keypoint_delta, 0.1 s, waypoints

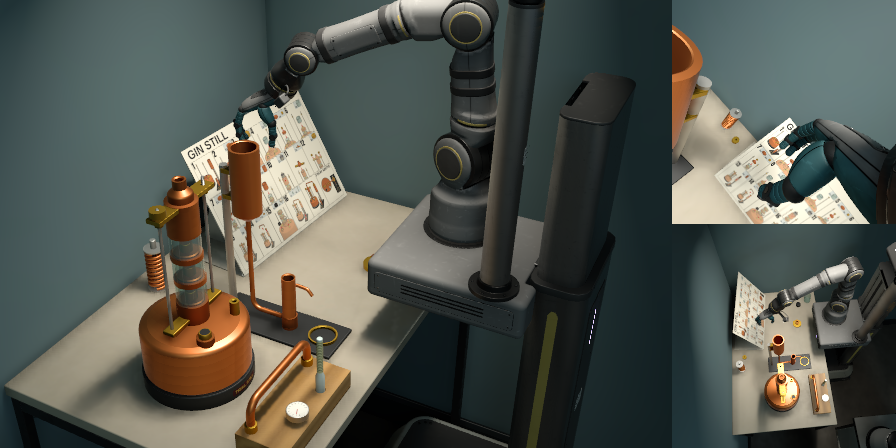R -157 767 1557, 2 100 0, -91 2 42, 51, tips 12 8 105, 18 71 105, 4 71 105. Base. Camera 1841, 0 53 85, 100 0 0

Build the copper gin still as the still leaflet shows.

R411512509494501490495499510t499500500i500500500m500501500 B500499500
